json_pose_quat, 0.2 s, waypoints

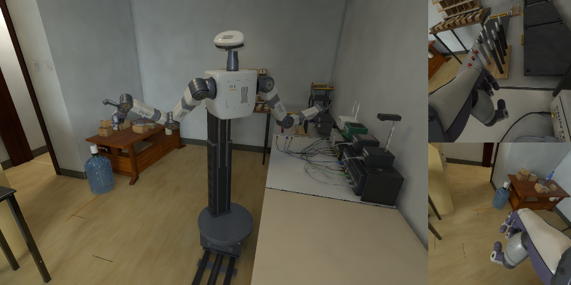R -190 -692 286, 5 -33 -94, -99 -13 0, 11, tips 17 28 106, 17 66 108, 7 43 74, -10 40 66, -21 39 59. L 16 851 140, 9 33 -94, 97 -26 0, 12, tips 17 -28 106, 18 -66 108, 6 -43 74, -10 -40 66, -21 -40 60. Base. Camera 1206 -669 719, -83 39 -39, 43 90 -1
{"right": {"position": [-0.190, -0.692, 0.286], "rotation": [0.111, 0.741, -0.650, 0.127], "gripper": 0.011, "thumb": [0.017, 0.028, 0.106], "index": [0.017, 0.066, 0.108], "middle": [0.007, 0.043, 0.074], "ring": [-0.010, 0.040, 0.066], "little": [-0.021, 0.039, 0.059]}, "left": {"position": [0.016, 0.851, 0.140], "rotation": [0.107, -0.781, -0.600, -0.137], "gripper": 0.012, "thumb": [0.017, -0.028, 0.106], "index": [0.018, -0.066, 0.108], "middle": [0.006, -0.043, 0.074], "ring": [-0.010, -0.040, 0.066], "little": [-0.021, -0.040, 0.060]}, "base": [0.000, 0.000, 0.000]}

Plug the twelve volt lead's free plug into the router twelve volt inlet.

{"right": {"rotation": [0.111, 0.740, -0.651, 0.127], "gripper": 0.012, "index": [0.018, 0.066, 0.108], "ring": [-0.010, 0.041, 0.066]}, "left": {"position": [-0.003, 0.833, 0.127], "rotation": [0.117, -0.730, -0.661, -0.128], "index": [0.017, -0.066, 0.108], "middle": [0.006, -0.044, 0.074], "little": [-0.022, -0.040, 0.059]}}
